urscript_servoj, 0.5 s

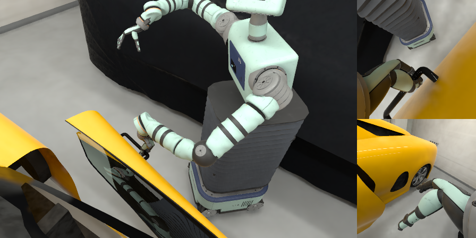R joints 58 88 -38 117 -130 66 -115, 557 -277 977, 16 46 -87, 94 -35 -1, 81, tips 13 -10 103, 18 89 104, 3 90 105. L joints 58 31 -56 79 86 -94 -70, 541 122 671, 54 21 -81, 67 47 57, 0, tips 13 -41 101, 18 -45 104, 4 -40 103. Torso joints 178. Camera 534 815 1608, -15 -68 -72, -98 17 5
servoj([1.0198, 1.5315, -0.6629, 2.0477, -2.2740, 1.1542, -2.0006]) # right
rq_move(0) # right
set_thumb([0.013, -0.010, 0.103]) # right
set_index([0.018, 0.089, 0.104]) # right
set_middle([0.003, 0.090, 0.105]) # right
servoj([1.0194, 0.5491, -0.9782, 1.3758, 1.5010, -1.6331, -1.2188]) # left
rq_move(255) # left
set_thumb([0.013, -0.041, 0.101]) # left
set_index([0.018, -0.045, 0.104]) # left
set_middle([0.004, -0.040, 0.103]) # left
set_torso([0.178])

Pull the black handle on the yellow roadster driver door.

servoj([1.0235, 1.4563, -0.7523, 1.9690, -2.2922, 1.1302, -2.0222]) # right
servoj([0.9583, 0.4196, -1.0000, 1.1066, 1.4155, -1.4729, -1.4185]) # left
set_thumb([0.019, -0.071, 0.079]) # left
set_index([0.016, -0.021, 0.090]) # left
set_middle([0.004, -0.029, 0.097]) # left
set_torso([0.224])
